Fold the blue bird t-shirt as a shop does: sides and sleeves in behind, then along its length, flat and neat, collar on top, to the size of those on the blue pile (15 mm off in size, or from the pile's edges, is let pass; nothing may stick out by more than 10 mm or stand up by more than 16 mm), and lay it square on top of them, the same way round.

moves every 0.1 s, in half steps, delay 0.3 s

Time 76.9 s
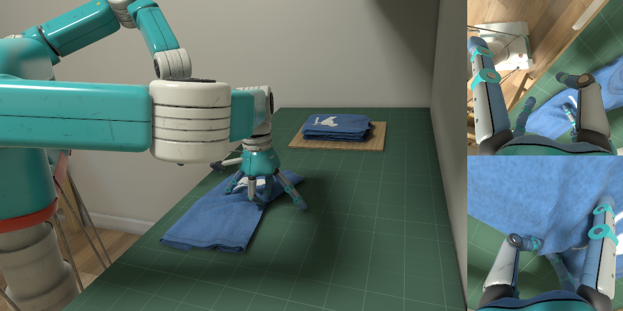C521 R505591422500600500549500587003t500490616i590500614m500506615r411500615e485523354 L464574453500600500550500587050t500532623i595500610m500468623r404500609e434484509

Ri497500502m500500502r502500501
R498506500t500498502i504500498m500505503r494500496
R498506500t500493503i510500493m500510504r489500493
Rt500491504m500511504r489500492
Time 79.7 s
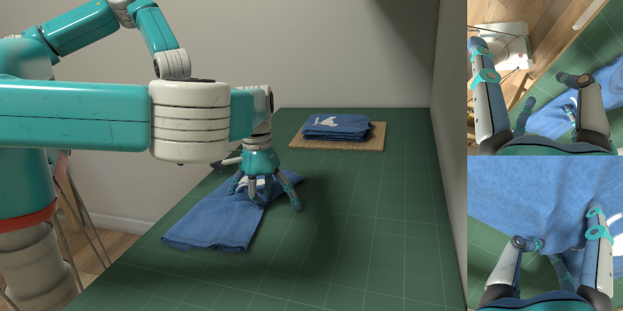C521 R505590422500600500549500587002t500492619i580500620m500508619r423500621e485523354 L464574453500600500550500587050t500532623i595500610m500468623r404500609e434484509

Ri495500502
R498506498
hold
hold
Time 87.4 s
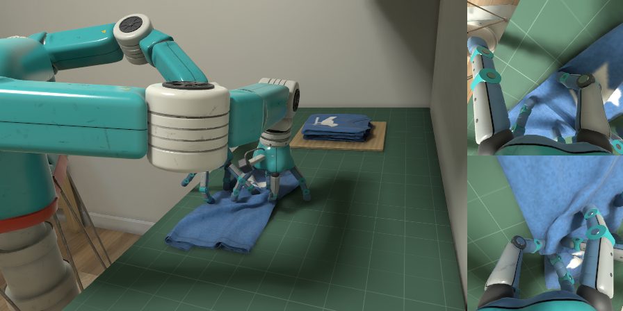C521 R510586419487599508497492600002t500493619i575500621m500508619r424500621e484524351 L481591433500600500549500587049t500532623i595500610m500469623r404500608e441505485

Lr496500496
hold
Lr496500495
Lr496500497
Lr497500497
Lm500496501r498500498
Lr501500500
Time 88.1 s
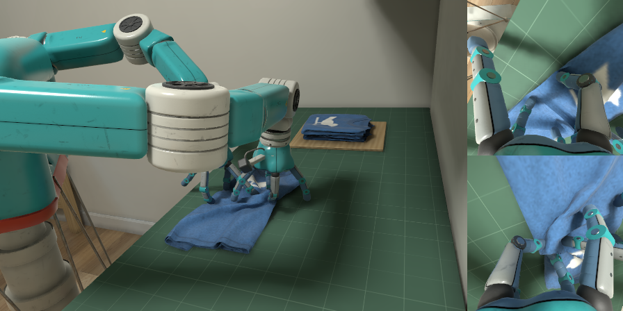C521 R510586419487599508497492600002t500493619i575500621m500508619r424500621e484524351 L481591433500600500549500587049t500532623i595500610m500469623r405500610e441505485

Lr501500501
hold
L498504500m500496502
Lt500498500i501500499m500501501
Lt500492498i499500500m500511497r503500502
Lt500485495i497500503m500520493r505500504
Lt500484494i495500504m500523491r505500504
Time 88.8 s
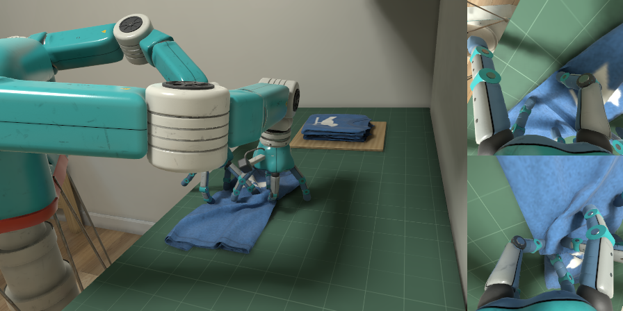C521 R510586419487599508497492600002t500493619i575500621m500508619r424500621e484524351 L481591433500600500549500587050t500532623i595500610m500469623r404500608e441505485

Lt500487495i495500504r505500504
L498500500t500495499i494500504m500507498r505500504
L498500500t500501502i495500504m500498503r505500504
L500502500t500503504i496500503m500494506r506500504
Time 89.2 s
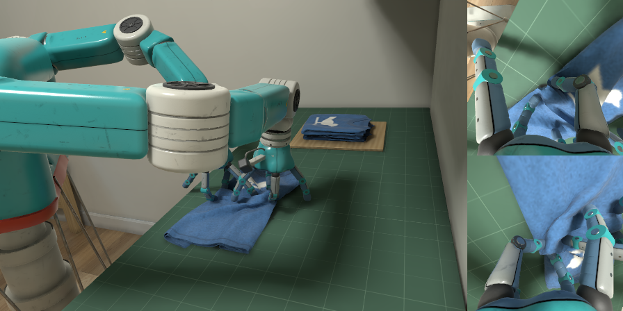C521 R510586419487599508497492600002t500493619i575500621m500508619r424500621e484524351 L481591433500600500549500587022t500519619i592500613m500484618r407500611e441506484

Lt500503503i496500502m500493505r506500504
L498502500t500503503i500500499r506500504
Lt500502503i503500498m500497503
L498506500i502500499m500497503r501500500
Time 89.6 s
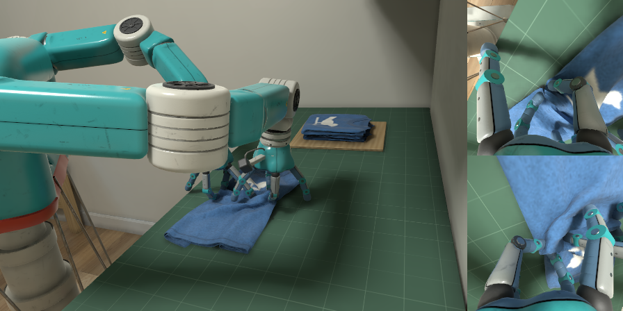C521 R510586419487599508497492600002t500493619i575500621m500508619r424500621e484524351 L481592433500600500549500587013t500515619i586500617m500489618r412500615e441506484

Li501500499m500496503r498500499
L496504499t500506502i503500498m500493503r494500496
Lt500510502i507500495m500489503r490500493
Lt500511502i509500493m500487503r491500493
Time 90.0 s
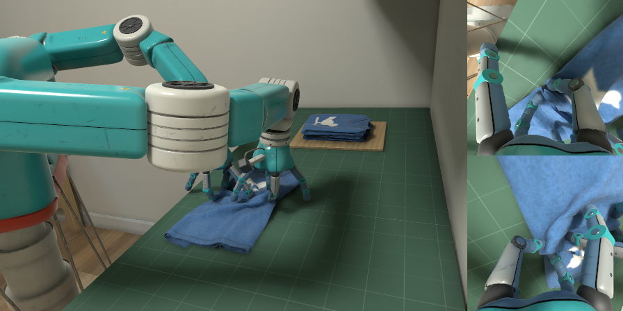C521 R510586419487599508497492600002t500493619i575500621m500508619r424500621e484524351 L481592433500600501549499587013t500514620i586500616m500488619r416500618e441506484

Lt500511503m500486504r491500493
Lt500510503m500486504r494500494
Lt500509503i503500497m500486504r495500495
L498504500t500509503m500486504
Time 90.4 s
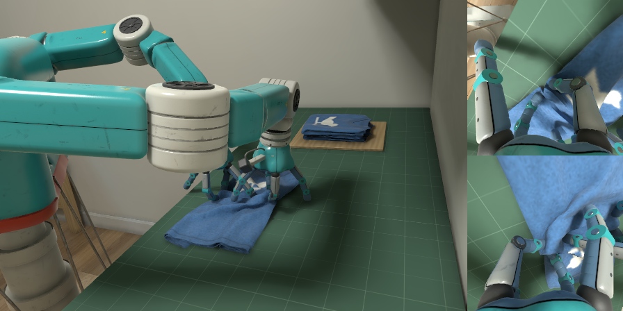C521 R510586419487599508497492600002t500493619i575500621m500508619r424500621e484524351 L481591433500600501549499587020t500518621i592500612m500484620r408500612e441506484

Lt500503501m500495502r498500498
Lt500493498i502500498m500508498r501500500
L498504502t500487495i499500501m500517494r503500503
Lt500485494i497500503m500520491r506500505
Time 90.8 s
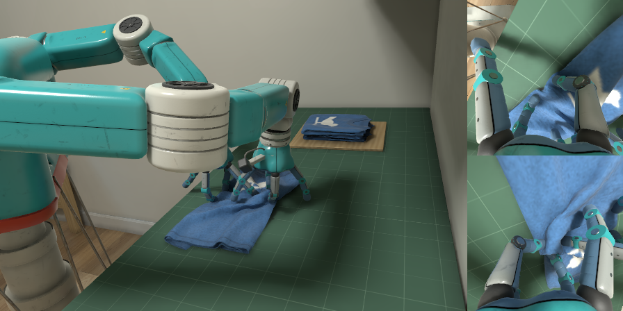C521 R510586419487599508497492600002t500493619i575500621m500508619r424500621e484524351 L481591433500600500549499587032t500524622i593500611m500479621r405500609e441506484

Lt500489495i495500504m500515493r506500504
L498500500t500493498i495500504m500509496r506500504
L498502500t500498501m500502501r505500503
L498502500t500501502i497500502m500498503r506500504
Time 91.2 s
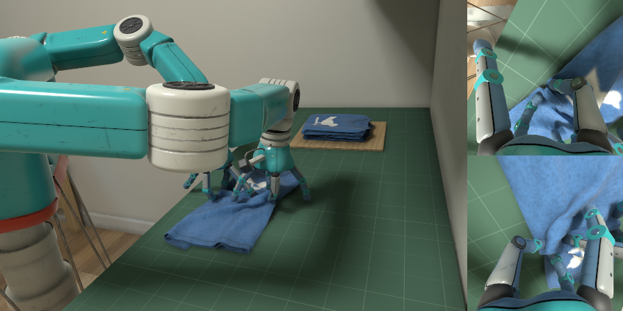C521 R510586419487599508497492600002t500493619i575500621m500508619r424500621e484524351 L481592433500600501549500587011t500514618i591500613m500490617r408500612e441506484

Lt500502502m500497504
L497504497t500502503m500496504r506500503
Li501500499r504500502
Lt500503503i505500497m500494504r497500498
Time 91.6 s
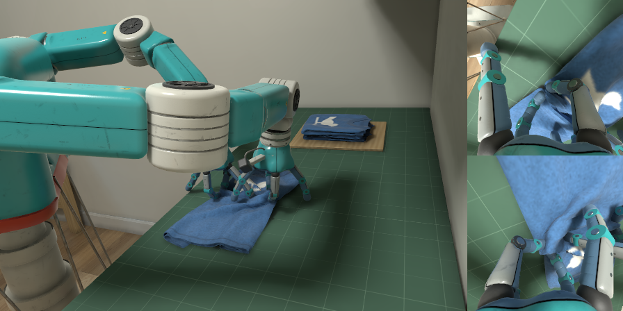C521 R510586419487599508497492600002t500493619i575500621m500508619r424500621e484524351 L481592433500600501549499587004t500511619i586500617m500494616r414500616e441506484

Lt500506503i507500494m500491504r490500493
Lt500508503i510500492m500489504r487500491
L498504500t500509503m500488504
Lt500510504m500487505r492500494
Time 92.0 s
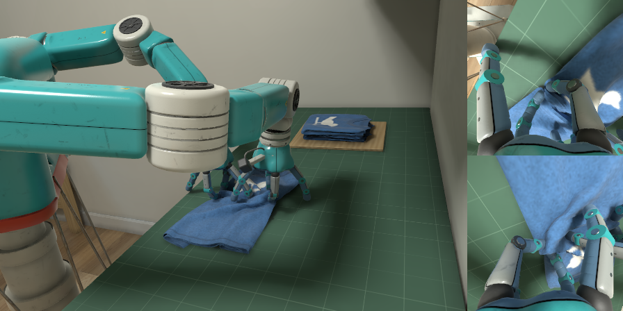C521 R509586419487599508497492600002t500493619i575500621m500508619r424500621e484524351 L481592433501600501549499587006t500511620i586500617m500492619r418500618e441506484

Lt500503502m500496502r497500497
Lt500495499i498500502m500506498r501500500
L496504501t500489496i495500504m500515493r504500503
Lt500488494m500517491r505500504
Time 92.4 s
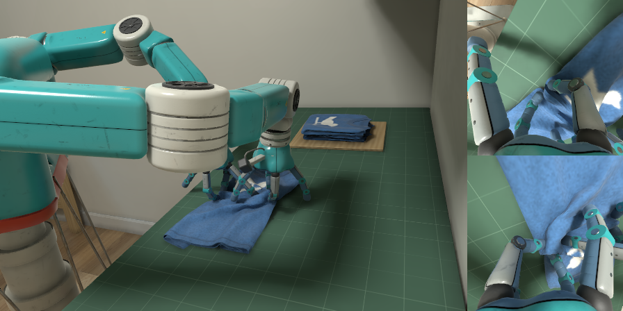C521 R510586419487599508497492600002t500493619i575500621m500508619r424500621e484524351 L481592433500600501549499587014t500515620i595500610m500487620r406500610e441506484

L498502500i495500504r504500503
Lt500492496i495500504r503500502
L498502500i494500504m500511494r502500502
L498504500
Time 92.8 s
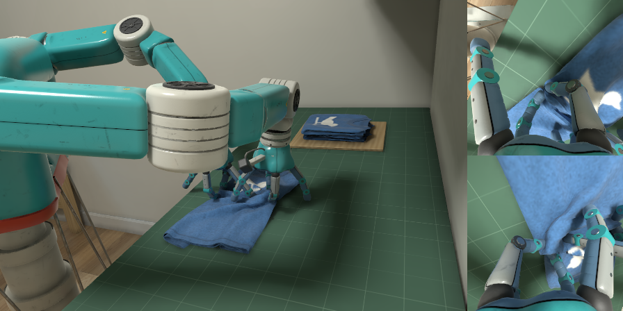C521 R510586419487599508497492600002t500493619i575500621m500508619r424500621e484524351 L481592433500600501549499587004t500510619i593500611m500493618r410500613e441506484

Li494500504
Lt500493497i494500503m500511495r501500500
Lt500492496i494500503m500512493r502500501
Lr503500502
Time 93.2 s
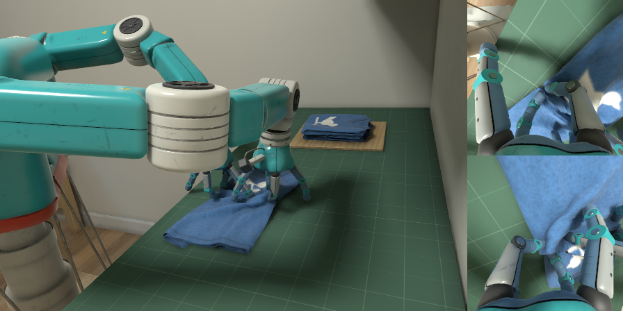C521 R510586419487599508497492600002t500493619i575500621m500508619r424500621e484524351 L481592433500600501549499587002t500509619i587500616m500493618r415500617e441506484

Lt500491495i495500502m500513492r505500503
Li496500502
L496504499r503500501
Lr502500501
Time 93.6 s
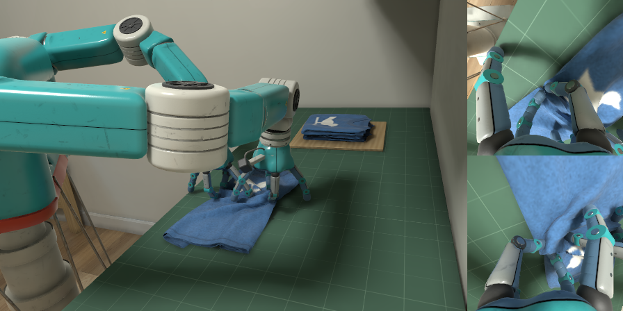C521 R510586419487599508497492600002t500493619i575500621m500508619r424500621e484524351 L481592433500600501549499587002t500509620i580500620m500494619r415500617e441506484

L498504500r503500501
Lr505500502
hold
Lr505500502
hold
Lr504500502
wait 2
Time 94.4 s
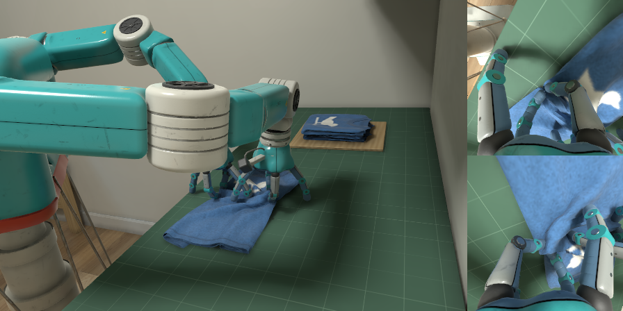C521 R510586419487599508497492600002t500493619i575500621m500508619r424500621e484524351 L481592433501600500549499587002t500509620i575500622m500494619r421500620e441506484

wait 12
L496502499500500500500
R500496498500500502500 L496498499497498497500t500483489i502500499m500523482r502500501
R498492498501502504500 L498492500495498495500t500476481m500531470
R498490500 L498486500495496493500t500476480i501500500m500531469
R498492500502502502500 L498484500494496490500t500476480i499500500m500532469r502500501
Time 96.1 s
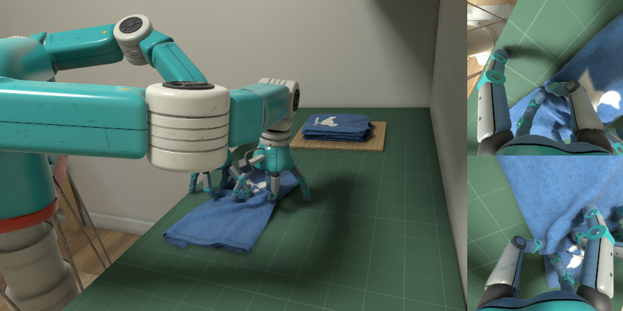C521 R510586419487599508497492600002t500493619i575500621m500508619r424500621e484524351 L481592433501600500549499587002t500509620i575500622m500494619r422500620e441506484

R498492500503502503500 L498484502494496490500m500532468
R498492500503502505500 L498484502496496491500
R498492500501502504500 L498482500495496493500
R498492502501502504500 L498482500494496492500
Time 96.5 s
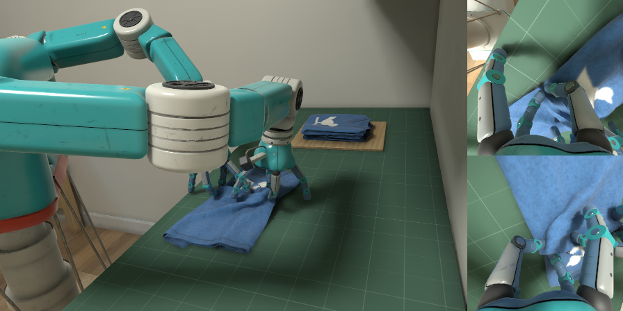C521 R510585419485598509499491600002t500493619i575500621m500508619r424500621e484524351 L481589433507600496546500589001t500508620i576500622m500494619r423500621e441502488

R500490502501506504500 L499482504494494492500
R502486502499510504500 L497482503495492495500
R502484502499510504500 L497482503495492495500
R501484504501510504500 L499482506495490495500
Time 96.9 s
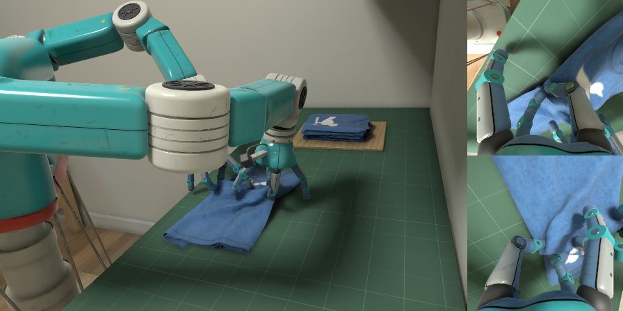C521 R509584419481598510501490599002t500493619i575500621m500508619r424500621e484524351 L481586433513599492543502590001t500508620i575500622m500494619r424500621e440498491

R503484503501512506500 L499482506495490495500
R503484503501512506500 L499482504495492495500
R501484504501510504500 L499482504495492495500
R502484502499510504500 L499480504495492495500
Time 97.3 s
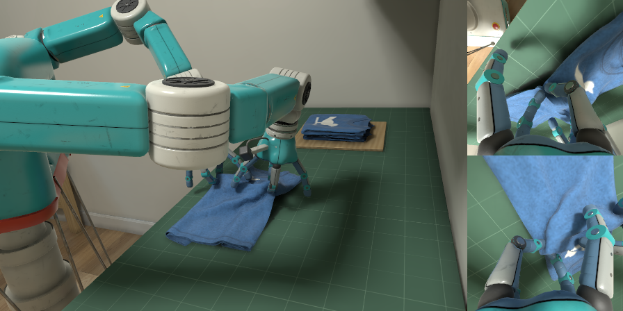C521 R510581420479597512510490599002t500493619i575500621m500508619r424500621e484523351 L481583434518598489537503593001t500508620i575500622m500494619r424500622e439494493

R502482502499508504500 L501480506497494495500
R501482504499506504500 L501482506497494497500
R503482505500506502500 L501480506497496497500
R503482505500506502500 L501480506497496497500
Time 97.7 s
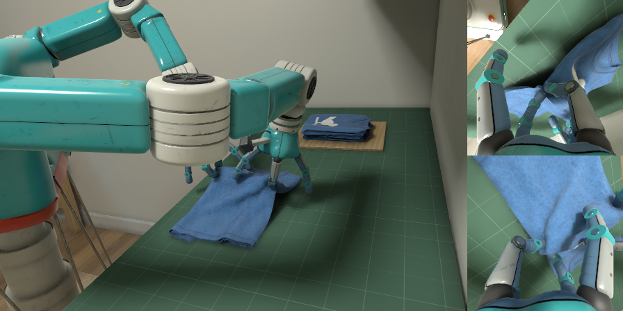C521 R511578421476596514518491598002t500493619i575500621m500508619r424500621e485522352 L481579435522597487532505595001t500508620i575500622m500494619r424500622e438490496

R503480507500506502500e502486509 L499480504
R503480507500506502500 L501480504498498498500
R503480505500506502500 L501480506497496497500
R501482504501504504500 L499482506
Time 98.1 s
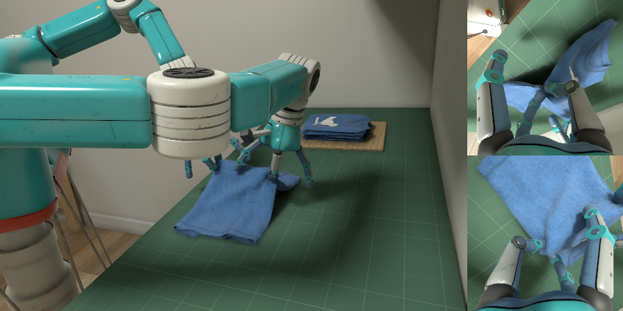C521 R512575422475596514522491597002t500493619i575500621m500508619r424500621e485521354 L482576436524596486529507595001t500508620i575500622m500494619r424500622e437487498

R500488502 L499488504
R500496500500502500500
hold
R498496500
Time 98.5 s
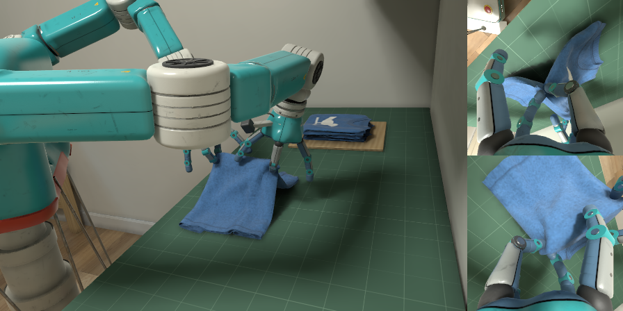C521 R512571423473595515526492596002t500493619i575500621m500508619r424500621e485519356 L482572438526595484527508596001t500508620i575500622m500494619r424500622e436484500

hold
hold
R500488502 L500488502
R503480507 L501478506500498498500
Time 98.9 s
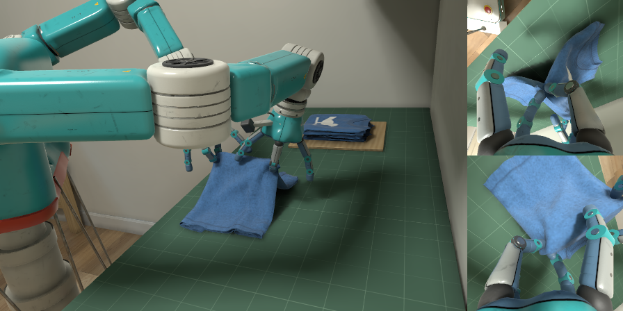C521 R512571423473595515527492596002t500493619i575500621m500508619r424500621e485519356 L482572438526595485527508596001t500508620i575500622m500494619r424500622e436484500

R502476509 L502476509
R502476509 L502476509
R503476507 L502476509
R502478509 L502476509
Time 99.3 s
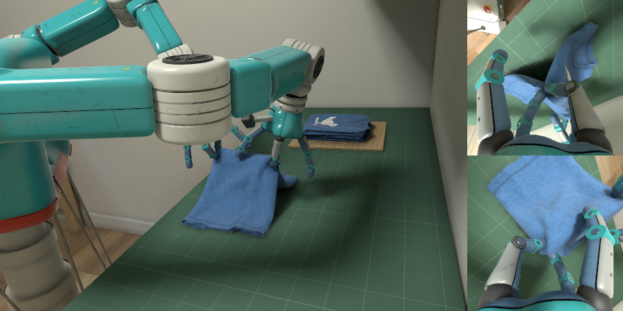C521 R513569424473595515527492596002t500493619i575500621m500508619r424500621e485518357 L483570439527595485527508596001t500508620i575500622m500494619r424500622e435483501

R502478509 L500476508
R502476509 L502476509
R503476507 L502478509
R503478507 L503476507
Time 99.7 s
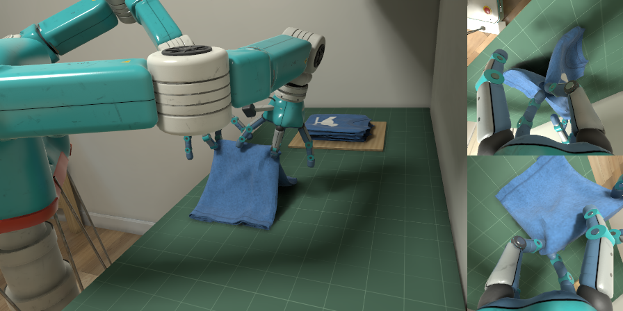C521 R514565426473595515527492596002t500493619i575500621m500508619r424500621e486516359 L483565441527595485526508596001t500508620i575500622m500494619r424500622e434481503

R503478507 L501476506
R502476509 L502476509
R502476511 L500478508
R500478510 L500478510
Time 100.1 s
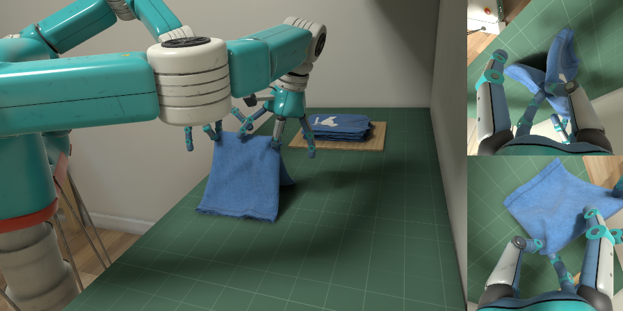C521 R515560428473595515527492596002t500493619i575500621m500508619r424500621e486513361 L484560443527595485526508596001t500508620i575500622m500494619r424500622e433479505

R500478510 L500478510
R500478510 L500478510
R500478510 L500480510
R500478510 L500478508
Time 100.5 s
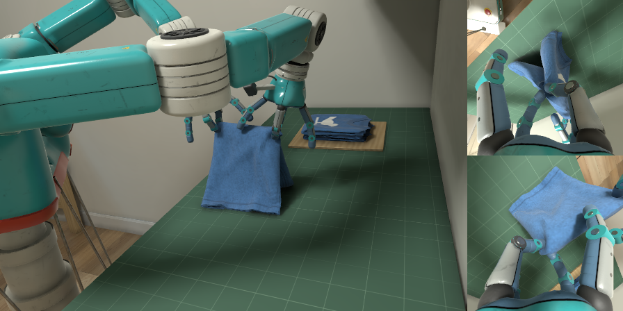C521 R515555430473595515527492596002t500493619i575500621m500508619r424500621e485511364 L485556445527595485526508596001t500508620i575500622m500494619r424500622e431477507

R500478510 L498478508
R500478508 L498478510
R500478508 L500478510
R500478510 L500478510
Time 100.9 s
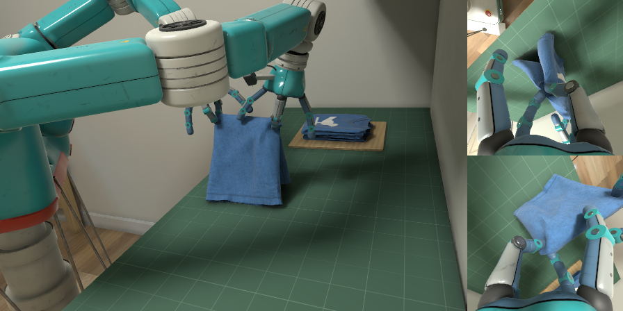C521 R516551433473595515527492596002t500493619i575500621m500508619r424500621e485509368 L485552447527595485526508596001t500508620i575500622m500494619r424500622e430475510

R500478510 L500478510
R500480508 L498480510
R496482507 L498482508498502500500
R493484505500504500500 L496484507498504500500
